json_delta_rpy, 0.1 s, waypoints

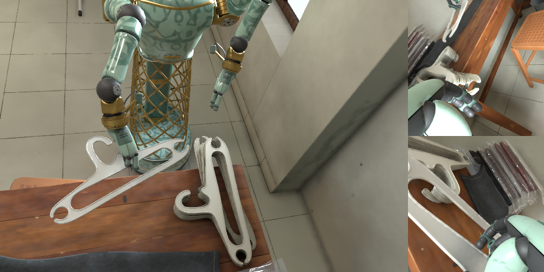R 561 -193 105, 2 -5 -100, 96 28 0, 21, tips 14 16 91, 15 61 92, 5 38 53. L 333 119 61, 1 0 -100, -87 48 0, 40, tips 13 -16 104, 18 -67 105, 4 -70 105. Camera 995 -214 847, -53 26 -80, 22 96 17

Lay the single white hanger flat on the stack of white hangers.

{"right": {"position": {"x": -11.3, "y": 54.5, "z": 3.0}, "rotation": {"roll": -1.0, "pitch": 0.0, "yaw": 13.4}, "grip": 0.08, "thumb": {"thumb_x": 0.0, "thumb_y": 8.0, "thumb_z": -2.0}, "index": {"index_x": 0.5, "index_y": -8.0, "index_z": -3.1}, "middle": {"middle_x": 0.0, "middle_y": 0.0, "middle_z": -0.1}}, "left": {"position": {"x": -11.4, "y": -2.5, "z": -1.8}, "rotation": {"roll": 0.0, "pitch": 0.5, "yaw": -13.6}, "grip": 0.68, "thumb": {"thumb_x": -0.4, "thumb_y": 11.1, "thumb_z": 0.5}, "index": {"index_x": 0.0, "index_y": -6.8, "index_z": 0.3}, "middle": {"middle_x": 0.0, "middle_y": -2.8, "middle_z": 0.5}}}
